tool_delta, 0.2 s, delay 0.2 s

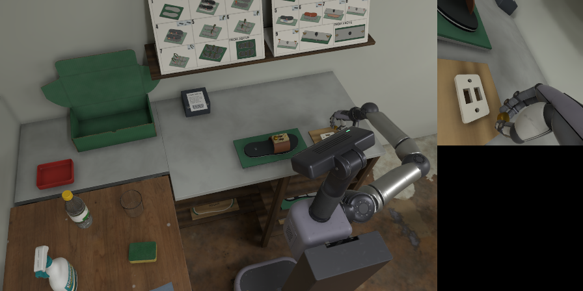R 559 1238 1036, 0 100 -1, -69 1 73, 10, tips 13 27 104, 21 49 105, 5 51 105, -8 36 47. Base. Camera 1274, 1 80 60, 100 -2 0

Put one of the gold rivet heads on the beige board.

R501501515499500517490t500506499i499497500m500497499r500500500 B500500500
